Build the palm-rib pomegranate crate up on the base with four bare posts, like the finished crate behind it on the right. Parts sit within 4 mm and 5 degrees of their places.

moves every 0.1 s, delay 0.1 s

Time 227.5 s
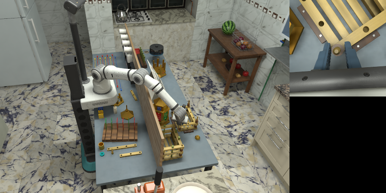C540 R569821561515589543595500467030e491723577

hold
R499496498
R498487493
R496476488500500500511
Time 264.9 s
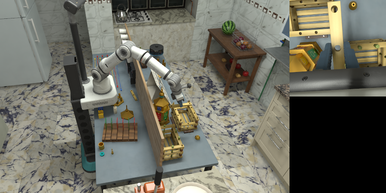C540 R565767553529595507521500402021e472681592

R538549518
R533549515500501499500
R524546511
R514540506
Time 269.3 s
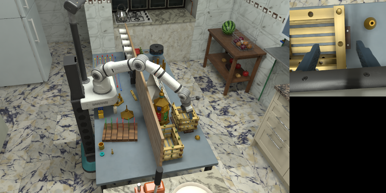C540 R584800565529595507524500403072e490703593

R471456537499476503500
R468460541499474503500
R465462542499473503500
R463462541498472503500
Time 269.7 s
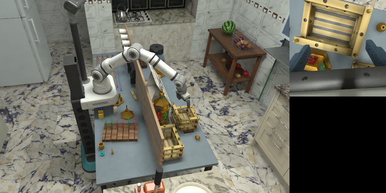C540 R572781580523596514554499416108e480685601

R462463540498469503500
R459465538498466503500
R457467534498464502500
R456468529499462502500
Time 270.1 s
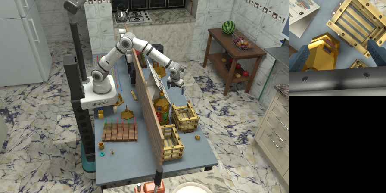C540 R556765597512598518585499448110e468671610

R456470523499461502500
R456474518499460501500
R456475515499460501500
R456475513498460500500
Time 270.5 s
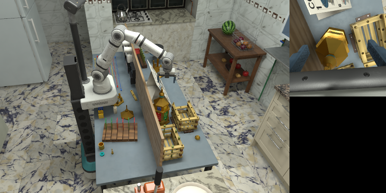C540 R537753607500598519600499502110e453661617

R456475513499461500500
R455474513499462500500
R458475512499468500500
R463479510499477500500
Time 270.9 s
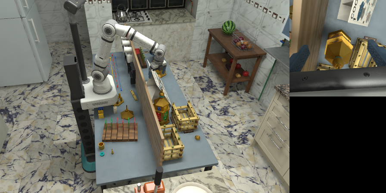C540 R518742612491599514583499556110e437654622

R471484508500486501500
R480489505500493501500
R490493503
R496497501500499500500
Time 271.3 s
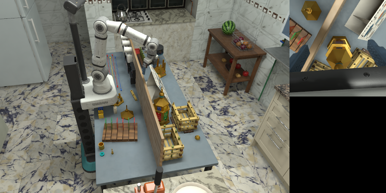C540 R505735615489599510567500574110e424651625

hold
hold
hold
B498500502
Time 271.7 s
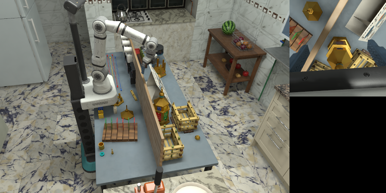C540 R504734616489599510567500575110e423651626

B493500507
B485500515
B477500525
R497499500 B470500534
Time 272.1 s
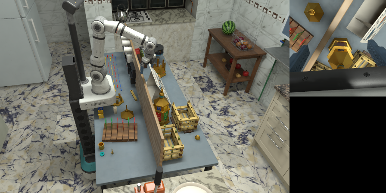C540 R500734616488599510565500576110e420651625

B464500543
R500500501 B458499553
B452498560
B448498565
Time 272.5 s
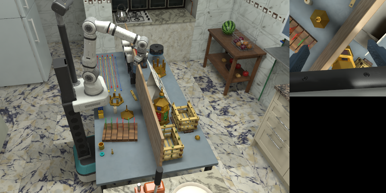C540 R485734620487599509559500581110e406651622

R499500500 B447498570
R500500501 B446497574
B446496578
B448495577
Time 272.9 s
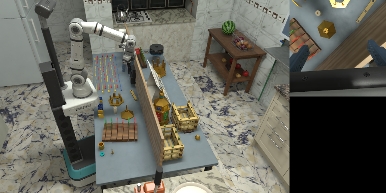C540 R462734624487599507548500588110e384651616

B451495574
B455494569
B459493560
B466493551
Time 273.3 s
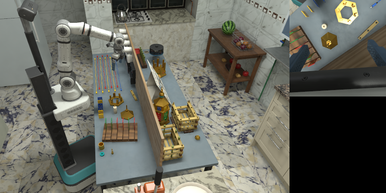C540 R440734629486599505534500594110e364651609

B472493539
R502501501 B479492523
B487492508
hold
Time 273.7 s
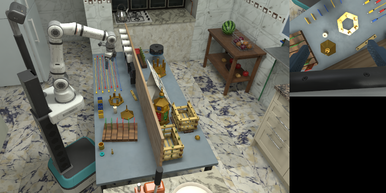C540 R427734633485599504524500597110e353651604

hold
hold
hold
hold
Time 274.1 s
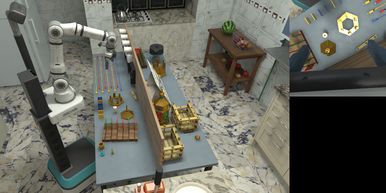C540 R428734633485599504524500597110e352651604

hold
R500500500
hold
hold
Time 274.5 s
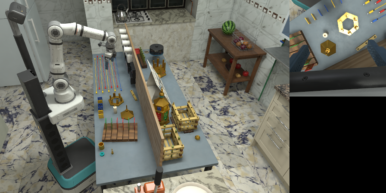C540 R428734633485599504524500597110e352651604

hold
R504511505500498500500 B500500500
R508523511500494500500
R514539518500483499500
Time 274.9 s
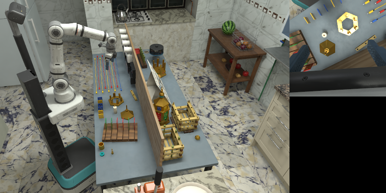C540 R429737634485599503522500598110e354651605

R517549522500472498500
R517552522500465497500
R518551523501461497500
R518549522502459497500
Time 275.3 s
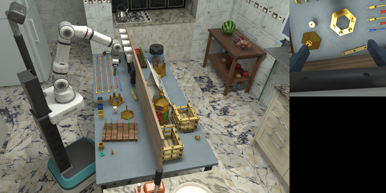C540 R436758644488599497479500598110e367655612

R518548522502459497500
R517547521502459497500
R517547522503459497500
R517546521503460497500
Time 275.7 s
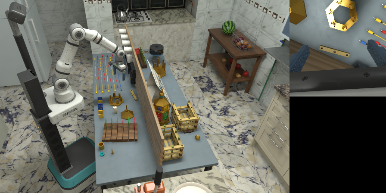C540 R444778653494600494426500567110e381662621

R517546521503460498500
R517548522503459499500
R517549522503459499500
R517551521504461499500
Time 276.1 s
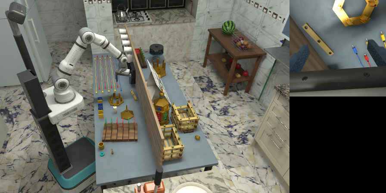C540 R451799663499600496401499513110e394673631

R517552519504465500500
R514548515503474500500
R510540510501484500500
R505528505501492499500
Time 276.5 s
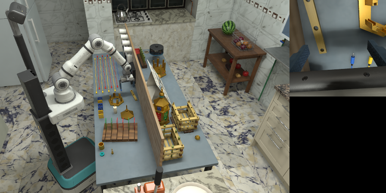C540 R457820670499600499405499468110e407688640

R502518501
R501508500
R500502500500500500500
hold
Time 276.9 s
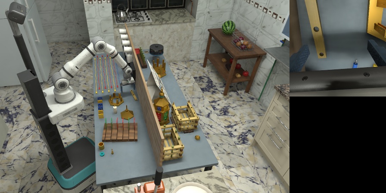C540 R459827671500600500407500463110e411695642

hold
R502510500
R504520500
R504526500
R504526500500501500500
